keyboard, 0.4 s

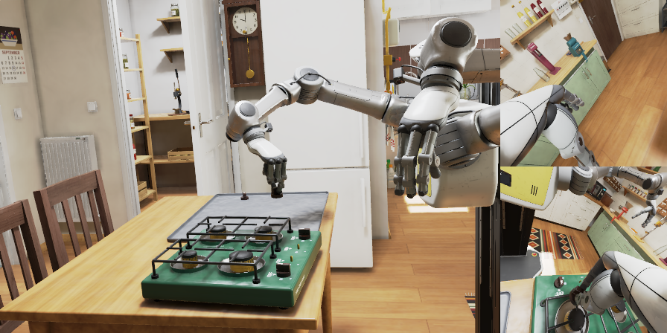R 50 332 1448, 1 100 1, 58 0 -81, 0, tips 17 41 134, 17 62 135, 7 49 68, -11 47 60. L 258 189 812, 0 100 1, 60 -1 80, 104, tips 9 10 133, 25 -112 135, 6 -113 135, -11 -113 131. Base. Camera 539, -1 18 98, 100 8 0

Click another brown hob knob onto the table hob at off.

R> d8 f23 s89 e23
